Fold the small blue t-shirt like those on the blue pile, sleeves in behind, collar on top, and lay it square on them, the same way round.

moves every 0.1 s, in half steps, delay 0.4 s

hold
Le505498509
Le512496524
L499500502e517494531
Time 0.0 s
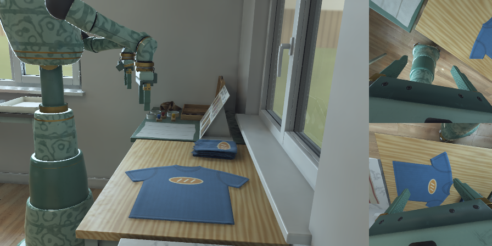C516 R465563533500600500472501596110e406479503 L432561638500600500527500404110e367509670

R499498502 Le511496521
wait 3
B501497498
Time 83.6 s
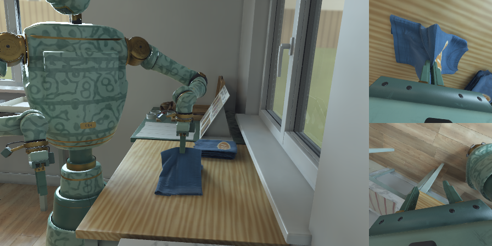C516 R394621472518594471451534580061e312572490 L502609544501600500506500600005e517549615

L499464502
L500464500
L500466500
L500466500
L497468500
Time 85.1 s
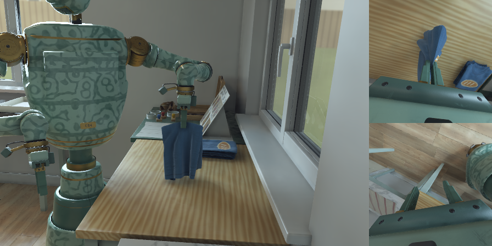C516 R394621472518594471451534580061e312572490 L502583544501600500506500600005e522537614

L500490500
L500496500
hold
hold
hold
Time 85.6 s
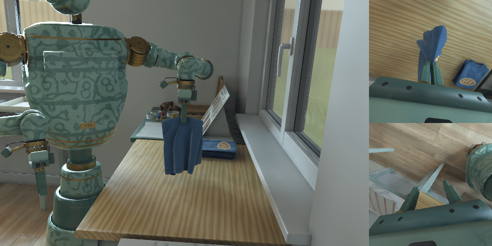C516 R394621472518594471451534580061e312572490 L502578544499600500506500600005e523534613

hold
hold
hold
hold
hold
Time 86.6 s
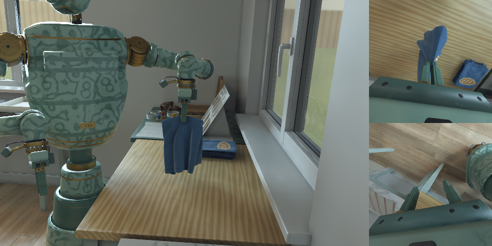C516 R394621472518594471451534580061e312572490 L502578544499600500506500600005e523534613

L500488523500488500500
L501486531500484500500
L499488534500484500500
L500488536500482500500
L501486538500480500500
L501486541500478500500
L500488546500478500500
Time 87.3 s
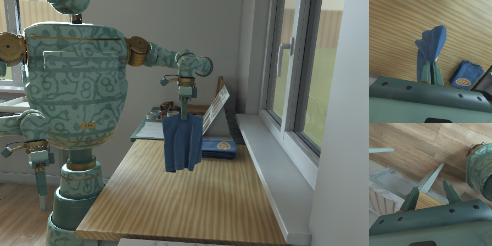C516 R394621472518594471451534580061e312572490 L503576548499600500499500600005e522531617

L502488547500476500500
L500486548500474500500
L501486551502474501500
L502486552502474501500
L505488549502474501500
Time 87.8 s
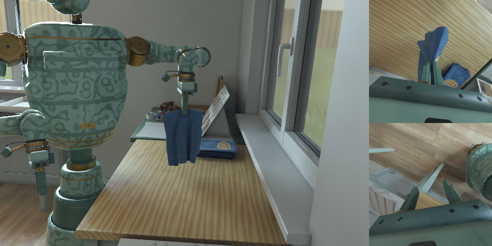C516 R394621472518594471451534580061e312572490 L503573557500600500483500599005e520519629

L504492531500484500500
hold
hold
hold
L500498500500498500500
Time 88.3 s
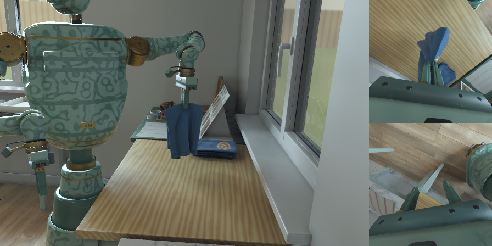C516 R394621472518594471451534580061e312572490 L503570571499600500460500591005e511502642

hold
hold
hold
hold
hold
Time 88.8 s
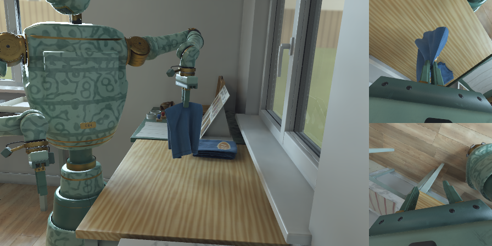C516 R394621472518594471451534580061e312572490 L503570572499600500457500590005e509500643

hold
hold
hold
hold
hold
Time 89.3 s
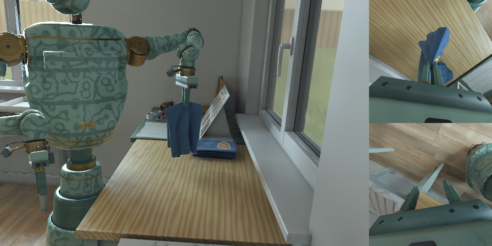C516 R394621472518594471451534580061e312572490 L504570572499600500457500590005e509500643

hold
hold
hold
hold
hold
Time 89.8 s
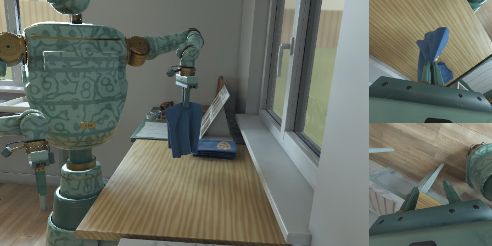C516 R394621472518594471451534580061e312572490 L504570572499600500457500590005e509500643

hold
hold
hold
hold
hold
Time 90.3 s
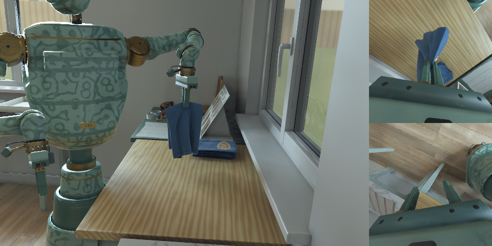C516 R394621472518594471451534580061e312572490 L504570572499600500457500590005e509500643

hold
hold
hold
L501500511502494501500
L504502521502488501500
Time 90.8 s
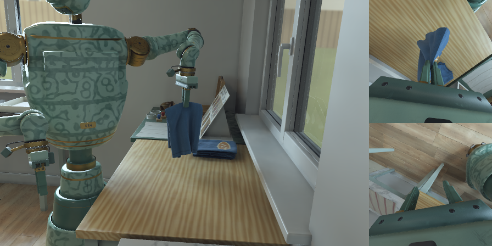C516 R394621472518594471451534580061e312572490 L504570572499600500457500590005e509500643

L505502526500484503500
L508502529499482504500
L508502532501480506500
L509502535502480507500
L508502539504478505500
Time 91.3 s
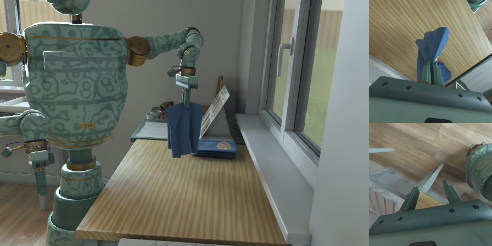C516 R394622472518594471451534580061e312572490 L504570574499600501453499588005e508498645

L507502541502476504500
L504502544502474504500
L503502545502474507500
L503500548504474508500
L503500548504474508500
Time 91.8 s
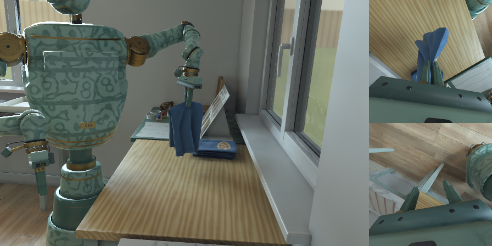C516 R394621472518594471451534580061e312572490 L506571582494600501440496580005e500491650

L503502548505474506500
L500502548505472506500
L499502550505474506500
L501500551505474506500
L502500550505476504500
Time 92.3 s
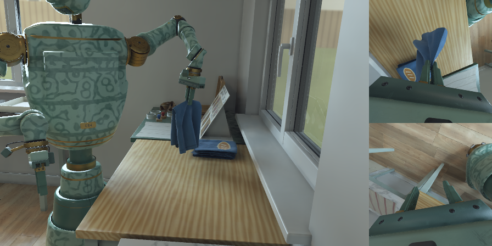C516 R394621472518594471451534580061e312572490 L507572595488599501423490563005e490485655

L500500548505476504500
L502500547506476502500
L500500546506478502500
L498500544506480502500
L497500543505482504500
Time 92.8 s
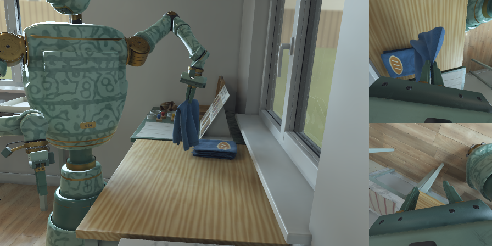C516 R394621472518594471451534580061e312572490 L507572606482598501412484544005e482481658

L498500542503484502500e478498508
L498500539504484501500e478500508
L499500534504486501500
L498500532504488501500
L498500529503490500500
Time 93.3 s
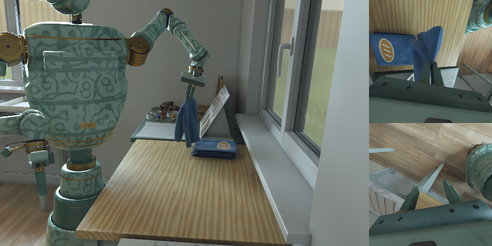C516 R394621472518594471451534580061e312572490 L507573619479598501405480524005e475477659

L496500525503490500500
hold
L499498504
hold
hold
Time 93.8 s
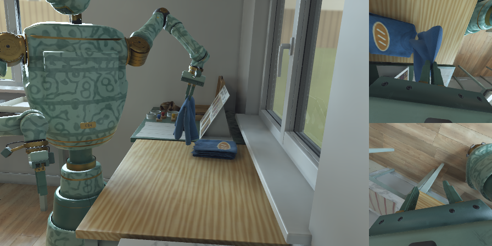C516 R394621472518594471451534580061e312572490 L507573628478598502403478512005e470477661

hold
hold
hold
hold
hold
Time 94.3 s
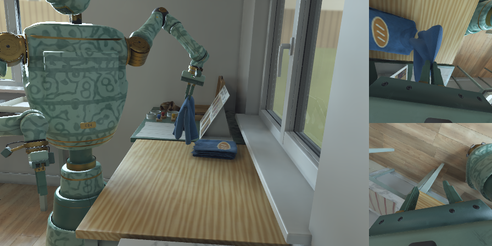C516 R394621472518594471451534580061e312572490 L506573630478598502403478510005e469476661

hold
hold
hold
hold
hold
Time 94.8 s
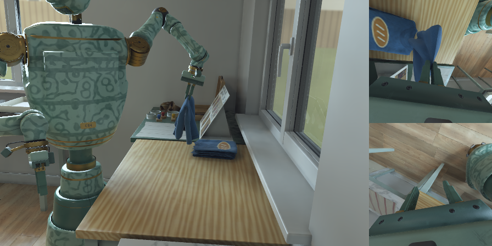C516 R394621472518594471451534580061e312572490 L506573630478598502403478510005e469476661

hold
hold
hold
hold
hold
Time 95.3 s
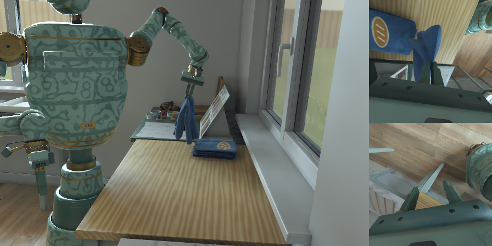C516 R394621472518594471451534580061e312572490 L506573630478598502403478510005e469476661

hold
L503508500499500502500
L507516498
L510520497
L511520499498500499500
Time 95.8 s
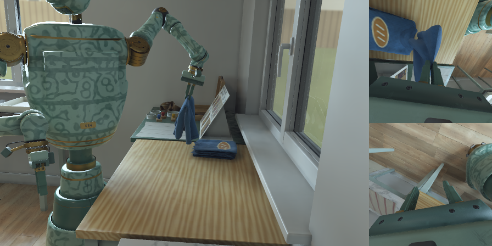C516 R394621472518594471451534580061e312572490 L506573630478598502403478510005e469476661

L511518499
L514516498
L520514498
L524514498
L527512498
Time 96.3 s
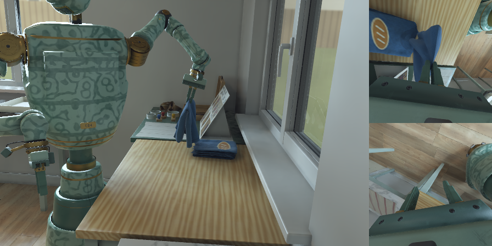C516 R394621472518594471451534580061e312572490 L508577630478597501403478510005e472479661

L530510498
L532510497
L535510497
L534512496
L531516496
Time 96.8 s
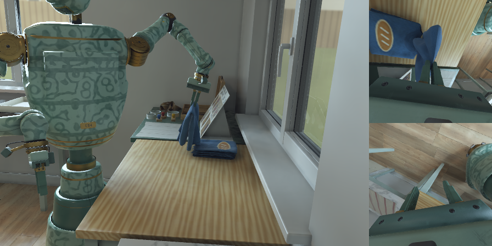C516 R394621472518594471451534580061e312572490 L514581629478598500403478510005e478482661

L528520496
L527522498
L527524498
L527524498
L525526497
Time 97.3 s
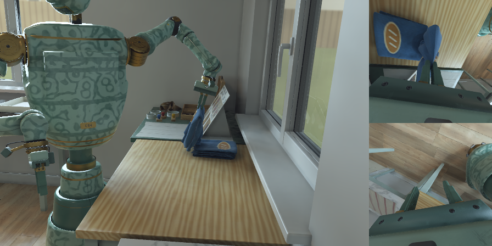C516 R394621472518594471451534580061e312572490 L523585628478597500403478510005e486486659

L525526497
L525526497
L522526497
L522524497
L522522497
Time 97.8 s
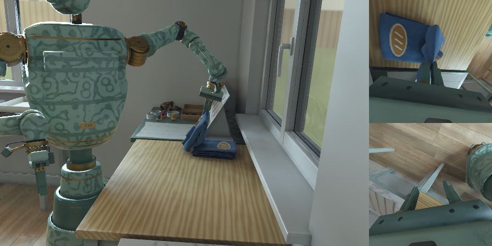C516 R394621472518594471451534580061e312572490 L530591627478597500403478510005e492492657

L522522497
L520522498
L518520499
L518518499
L517516498
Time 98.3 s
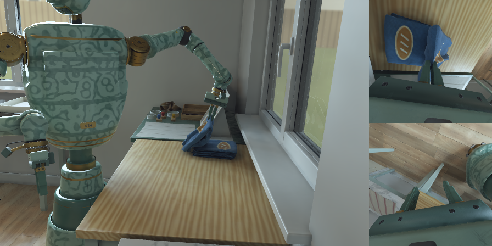C516 R394621472518594471451534580061e312572490 L536598626478597500403478510005e499498654

L514516498
L513514500
L513512500501500498500
hold
hold
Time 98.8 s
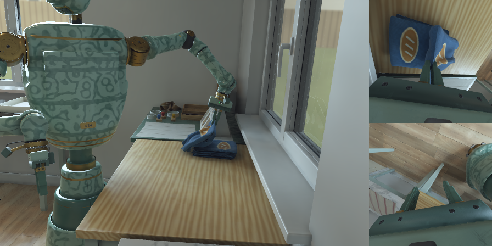C516 R394621472518594471451534580061e312572490 L541603626478597500403478510005e503502651

hold
hold
L500500500
L503502500
L506506499502500501500
L508508499
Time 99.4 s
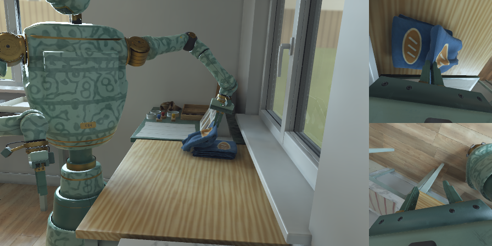C516 R394621472518594471451534580061e312572490 L543605626478598501403478510005e505504650

L511510499
L513512500
L514514498
L516516499
L517516498
L518516499
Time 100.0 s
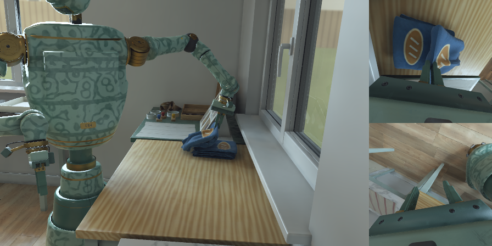C516 R394621472518594471451534580061e312572490 L544607626478597501403478510005e507506648

L520518498
L520518498
L520518498
L521518499
L520518500500500497500
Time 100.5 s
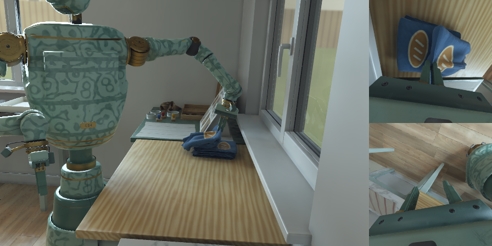C516 R394621472518594471451534580061e312572490 L548611625477597501403477510005e510510645

L521518499
L521518499
L521516499
L521514499501500498500
L520512498
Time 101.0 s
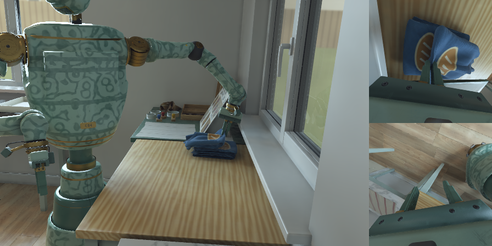C516 R394621472518594471451534580061e312572490 L554616625478597501403478510005e513515640

L518512499500500497500
L518510499
L518508499
L517508498
L514506498
